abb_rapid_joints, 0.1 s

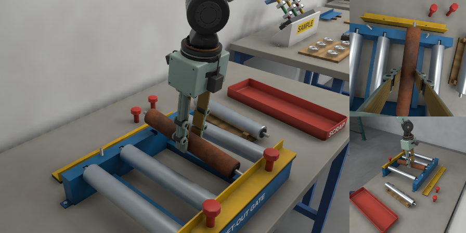R joints -36 43 104 -9 28 44, 692 455 120, 12 0 -99, 0 -100 0, 46. Torso joints 151. Base. Camera 224 1004 611, 59 -62 -51, -73 -69 -1
MoveAbsJ [-36.2,42.9,103.7,-8.8,28.3,43.5], vmax, fine, tool0;
g_MoveTo 46.3;
Set_torso [151.1];
Set_base [0.0,0.0,0.0];

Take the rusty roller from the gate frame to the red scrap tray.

MoveAbsJ [-36.3,42.3,103.7,-8.8,28.9,43.5], vmax, fine, tool0;
g_MoveTo 37.1;
Set_base [-0.1,-0.2,0.0];
